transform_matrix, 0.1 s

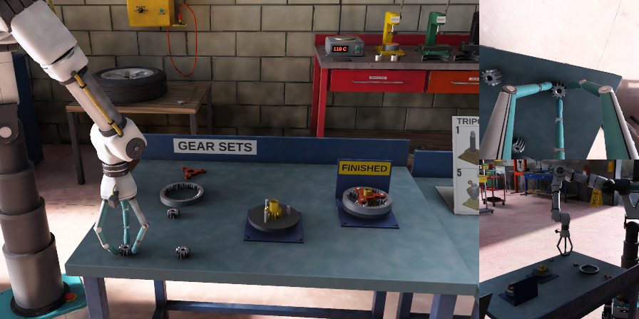R 204 -510 19, 0 0 -100, -61 79 0, 37, tips 0 -24 199, 21 12 199, -22 13 199. Base. Camera -16 -1494 660, 45 81 -39, 87 -49 -1
matrix: -0.792 -0.611 -0.003 0.204 -0.611 0.792 -0.002 -0.510 0.003 0.000 -1.000 0.019; gripper: 0.037; thumb: 0.000 -0.024 0.199; index: 0.021 0.012 0.199; middle: -0.022 0.013 0.199
base: 0.000 0.000 0.000

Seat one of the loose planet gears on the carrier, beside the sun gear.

gripper: 0.030; thumb: 0.000 -0.019 0.199; index: 0.017 0.010 0.199; middle: -0.020 0.012 0.199
